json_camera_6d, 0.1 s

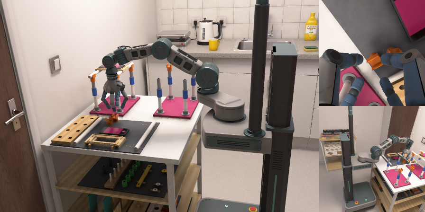R -243 0 1831, 6 92 38, -100 2 9, 53, tips 0 -36 157, 36 0 157, 0 36 158, -36 0 158. Base. Camera 1578, -6 -92 -38
{"arm": {"position": [-0.243, 0.000, 1.831], "rotation": [-0.074, 0.384, -0.920, -0.996, 0.024, 0.090], "gripper": 0.053, "thumb": [0.000, -0.036, 0.157], "index": [0.036, 0.000, 0.157], "middle": [0.000, 0.036, 0.158], "ring": [-0.036, 0.000, 0.158]}, "base": [0.000, 0.000, 0.000]}

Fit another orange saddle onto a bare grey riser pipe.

{"arm": {"position": [-0.243, 0.010, 1.834], "rotation": [-0.074, 0.385, -0.920, -0.996, 0.024, 0.090], "gripper": 0.052, "thumb": [0.000, -0.036, 0.157], "index": [0.036, 0.000, 0.157], "middle": [0.000, 0.036, 0.158], "ring": [-0.036, 0.000, 0.157]}, "base": [0.000, 0.000, 0.000]}
